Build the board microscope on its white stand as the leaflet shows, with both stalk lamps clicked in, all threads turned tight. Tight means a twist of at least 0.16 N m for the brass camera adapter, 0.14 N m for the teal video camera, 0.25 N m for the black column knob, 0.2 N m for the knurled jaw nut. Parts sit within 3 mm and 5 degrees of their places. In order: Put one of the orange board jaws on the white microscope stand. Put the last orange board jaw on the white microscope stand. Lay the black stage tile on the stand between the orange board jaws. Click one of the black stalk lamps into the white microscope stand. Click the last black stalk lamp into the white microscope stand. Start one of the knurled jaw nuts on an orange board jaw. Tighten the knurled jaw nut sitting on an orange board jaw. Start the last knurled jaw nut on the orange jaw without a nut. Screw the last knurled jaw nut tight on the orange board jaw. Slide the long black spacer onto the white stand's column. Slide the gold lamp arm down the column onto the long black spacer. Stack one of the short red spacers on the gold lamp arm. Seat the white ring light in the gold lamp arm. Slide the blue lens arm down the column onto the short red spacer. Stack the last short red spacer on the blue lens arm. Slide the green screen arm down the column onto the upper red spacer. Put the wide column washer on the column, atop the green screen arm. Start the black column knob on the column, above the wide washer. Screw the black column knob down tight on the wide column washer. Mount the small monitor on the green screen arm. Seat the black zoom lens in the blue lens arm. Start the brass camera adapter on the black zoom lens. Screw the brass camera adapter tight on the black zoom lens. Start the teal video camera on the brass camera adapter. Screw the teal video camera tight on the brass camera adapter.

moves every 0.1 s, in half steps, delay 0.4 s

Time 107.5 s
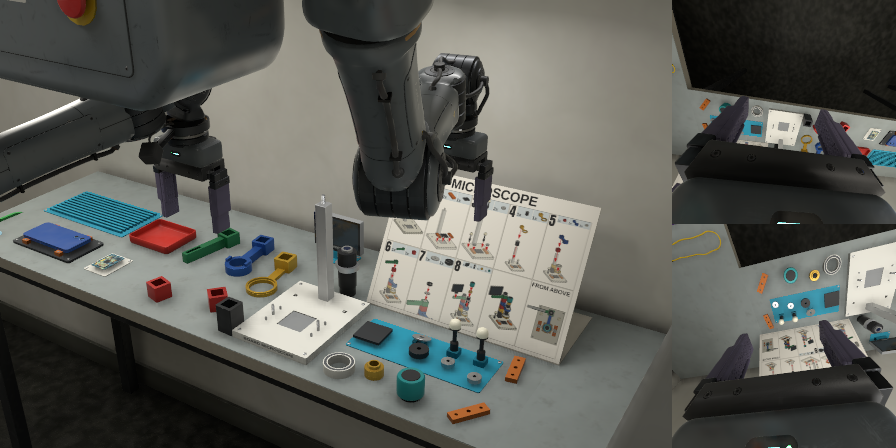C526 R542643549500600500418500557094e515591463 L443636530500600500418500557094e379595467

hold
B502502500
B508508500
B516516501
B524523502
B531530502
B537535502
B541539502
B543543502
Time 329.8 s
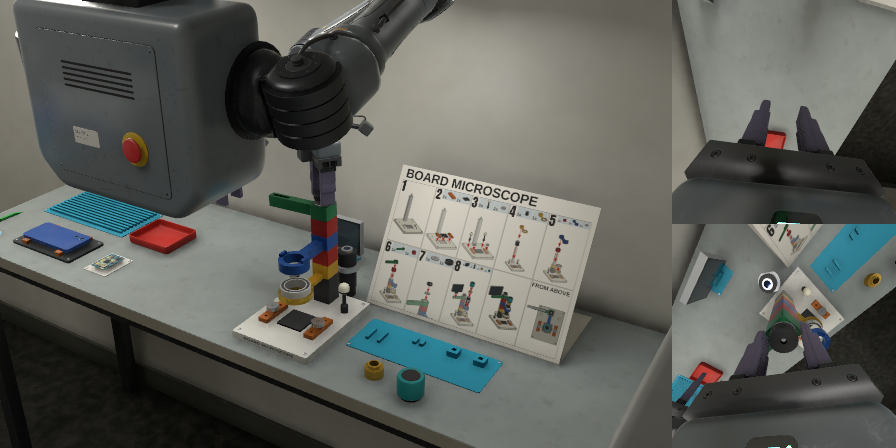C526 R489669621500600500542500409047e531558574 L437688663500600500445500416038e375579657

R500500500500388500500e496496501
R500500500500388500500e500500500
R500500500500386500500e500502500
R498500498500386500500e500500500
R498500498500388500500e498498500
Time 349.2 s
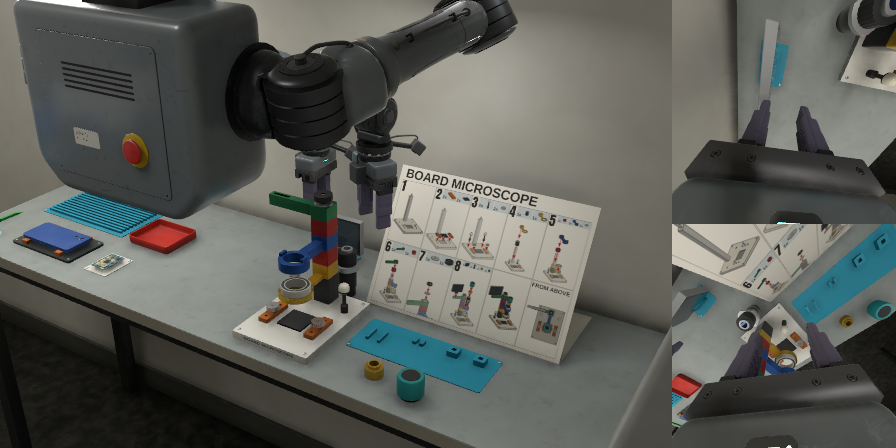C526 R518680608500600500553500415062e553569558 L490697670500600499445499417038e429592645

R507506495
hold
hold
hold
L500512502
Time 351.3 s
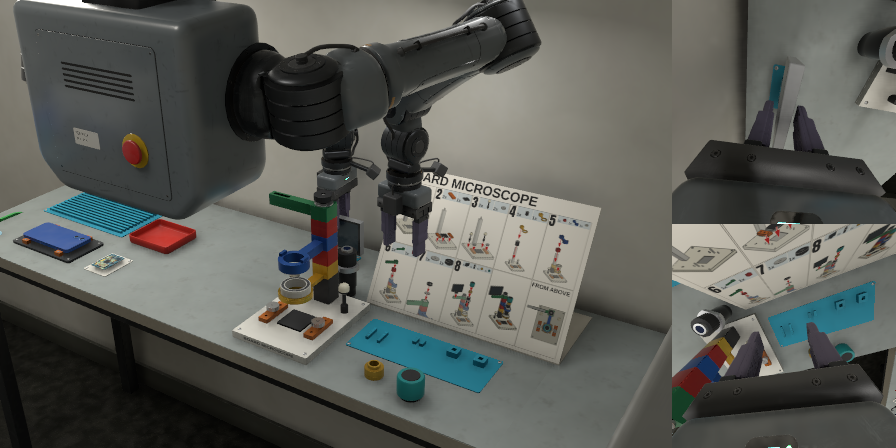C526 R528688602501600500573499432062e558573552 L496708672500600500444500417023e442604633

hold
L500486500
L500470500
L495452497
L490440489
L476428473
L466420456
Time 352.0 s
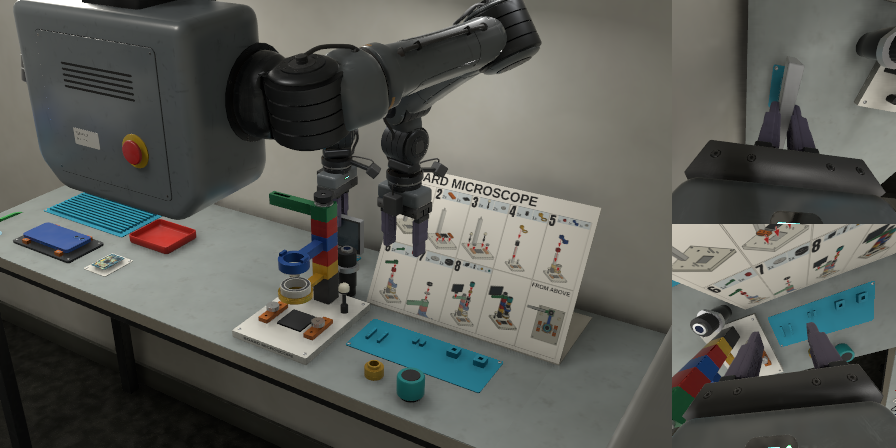C526 R528688602501600500573499432062e558573552 L496705672500600500444500417015e440601635

L459412449
L458408445
L456408444
L456408444e446430516
L456408446e452420507
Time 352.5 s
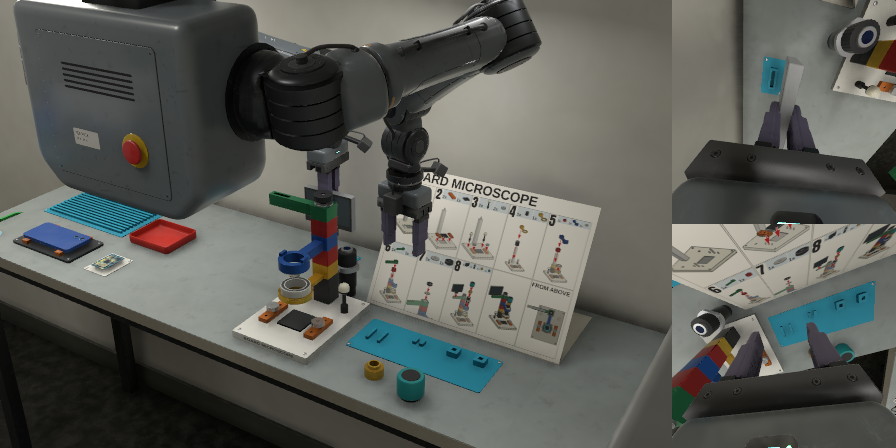C526 R528688602501600500573499432062e558573552 L490688664500600501444501417015e428588647

L456410446e454420500
L456420444e459424494
L458434443
R500500500 L463458451
L468480460e479476497
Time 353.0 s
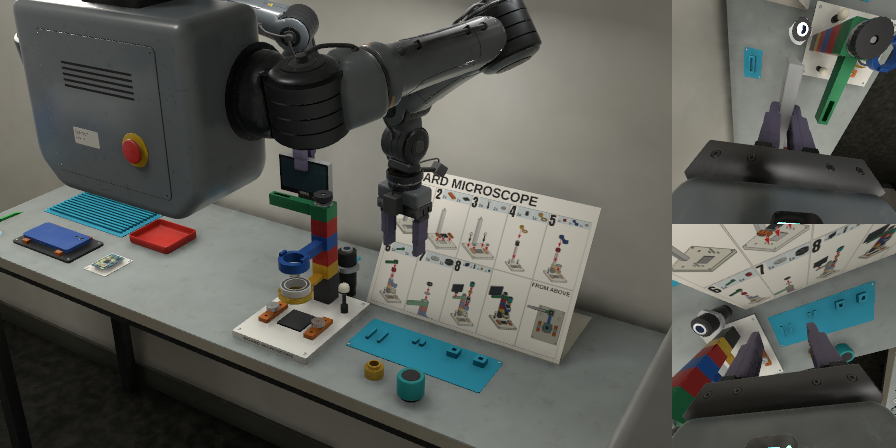C526 R528688602501600500573499432062e558573552 L478662649501600501444501417015e411568653

L482500474e493478495
L495510491e503488495
L500508498e504496497
hold
hold
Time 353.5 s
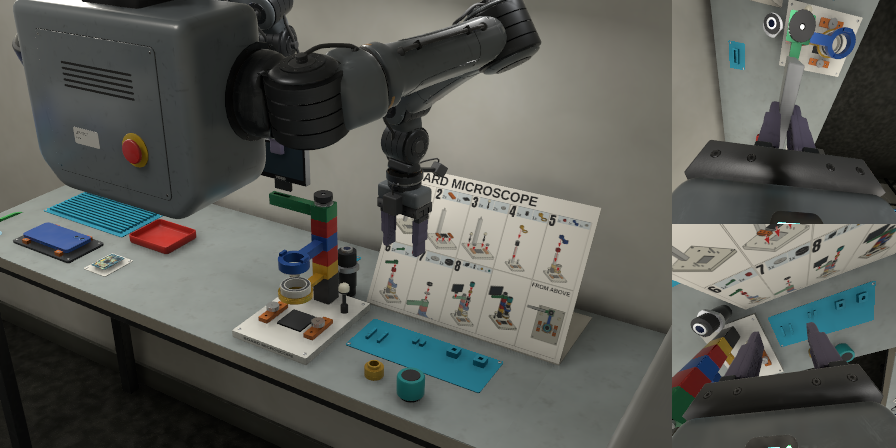C526 R528688602501600500573499432062e558573552 L468649636500600500444500417015e401555652

L500500500
hold
L498502500
L498506500
L500508500
L502508500
L500508500
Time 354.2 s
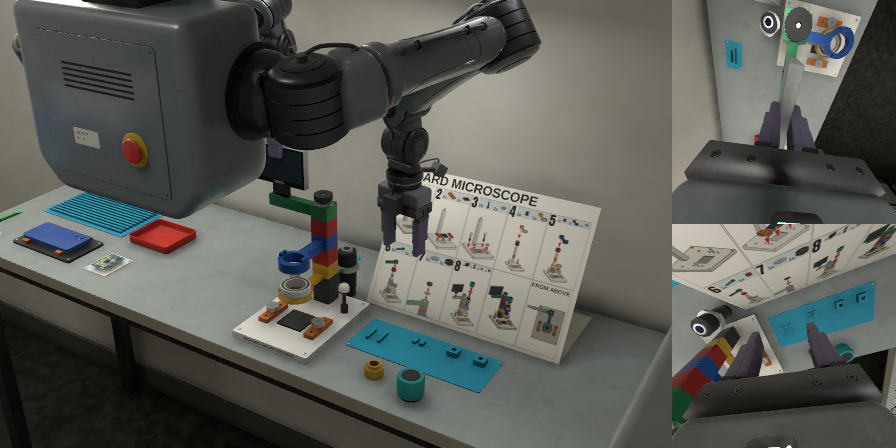C526 R528688602501600500573499432062e558573552 L468651635500600500444500417015e401553652

L500508500
L500508500
L500508500
L500510500
L500510500
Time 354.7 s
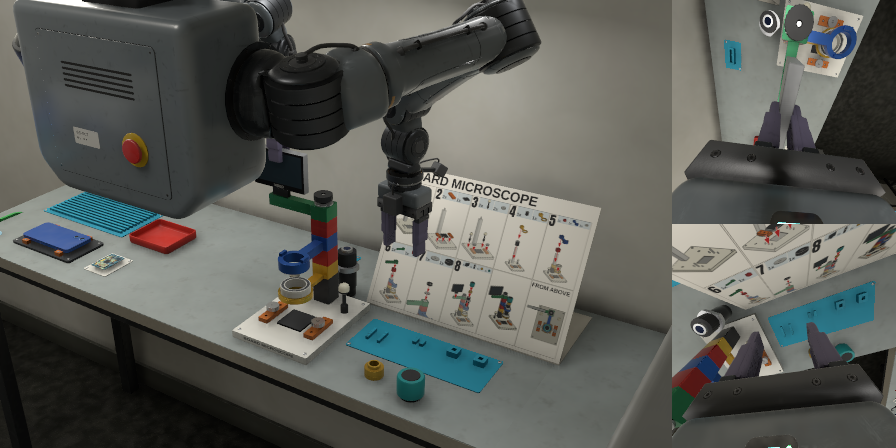C526 R528688602501600500573499432062e558573552 L468654635500600500444500417015e402555652

L500508500
hold
hold
L500500500500500500510
hold
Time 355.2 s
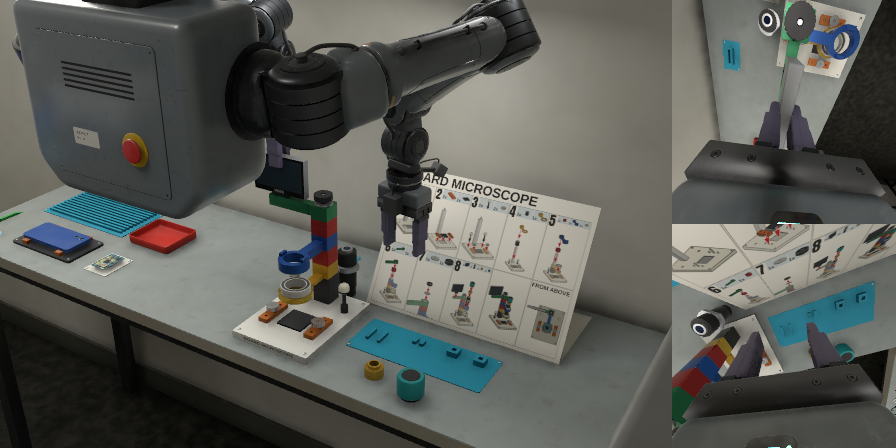C526 R528688602501600500573499432062e558573552 L468656635500600500444500417015e402556652

hold
hold
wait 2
R496500503 L500498500
R482500519498498502500 L500482500
R465498539495496507500 L496466501
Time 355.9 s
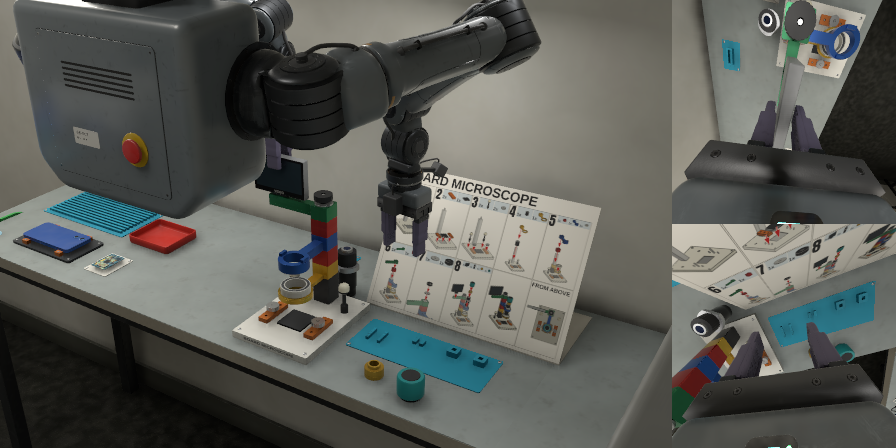C526 R528688602501600500573499432062e558573552 L468657635500600500444500417025e402557652

R444498564493494507500 L484474512502494500500
R429498581489494510500 L469496525500486500540
R425498581487494510500 L448522544500474500540
R433498572489496510500 L433544558500464500540
R448510558491498509500 L424556563500460500540e429534512
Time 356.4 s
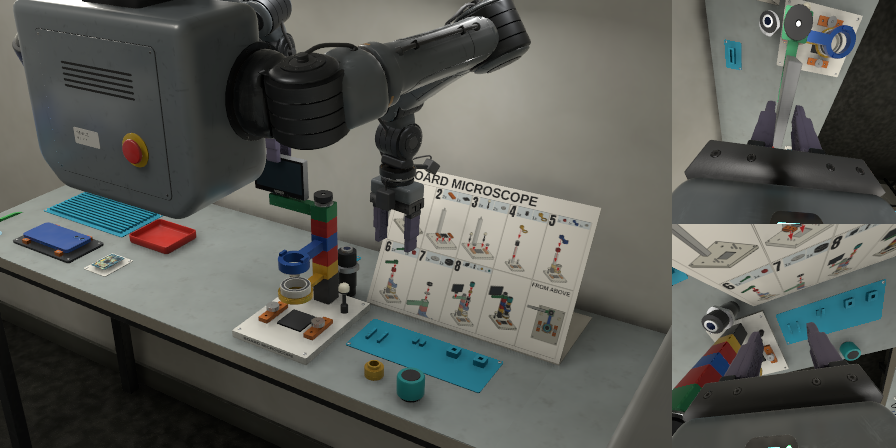C526 R521688611497600496575500434062e552575560 L466652636500600500446501416025e400554652

R463526542489500508500 L422562565500460500540e428534508
R467540527489506510500 L427560567500458500540
R470548516489510510500 L432554564500460500540
R483542506491508507500 L452540549500470500529
R492526503 L470526530500480500500
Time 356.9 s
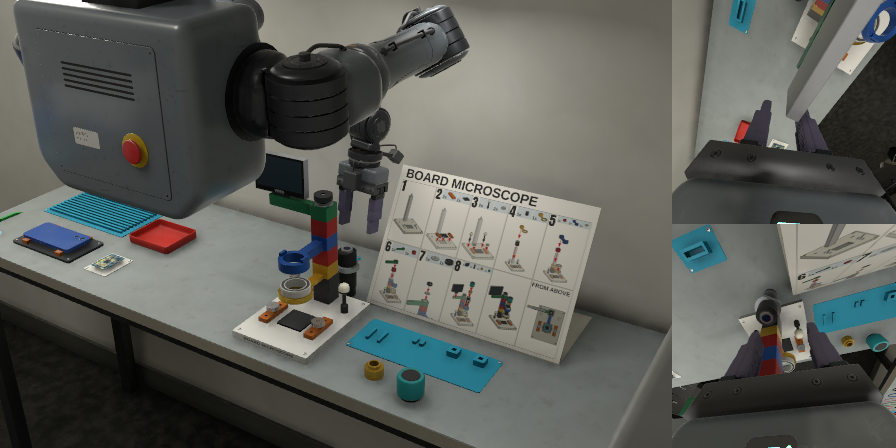C526 R506689628489598486577500437062e536581575 L450662650500600500472500404043e386560655

L488512516
R502504498
hold
R500500500
hold
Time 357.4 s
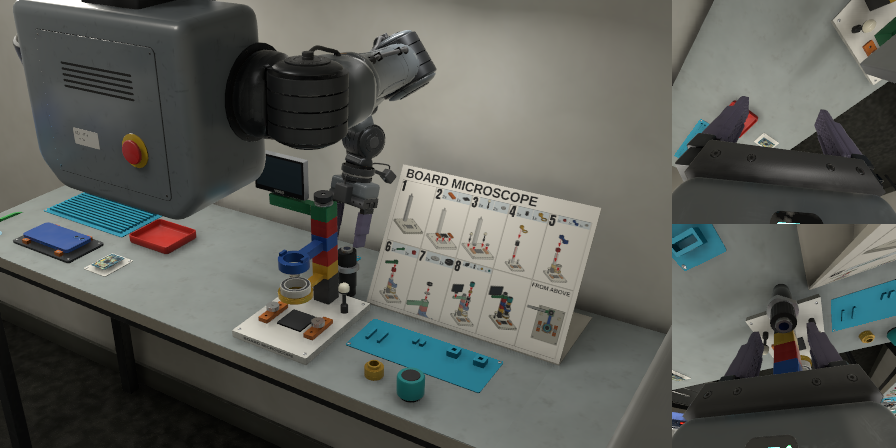C526 R500699631482596480574500432062e524592582 L436673663500600500501500400094e372569656

hold
R500512500
R500526500
R500538500
R500542500500498500500
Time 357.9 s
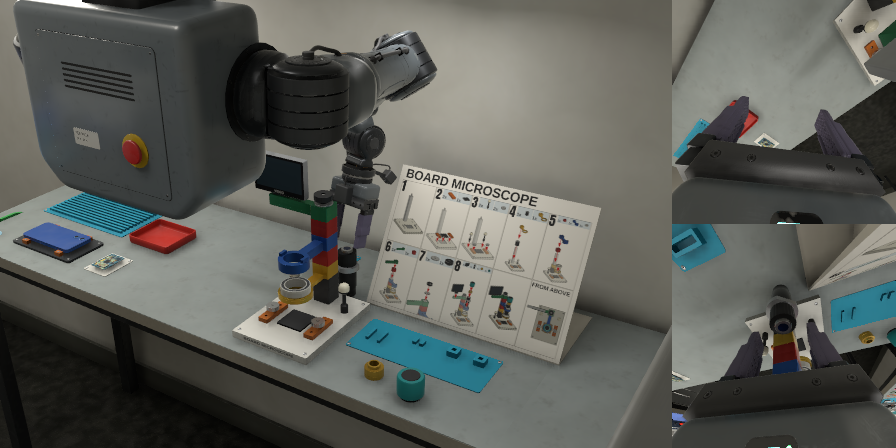C526 R500699631482596480574500432062e524592581 L437673663500600500500500400094e372569656

R500534500
R500522500
hold
R500502500
R500500500500500500467
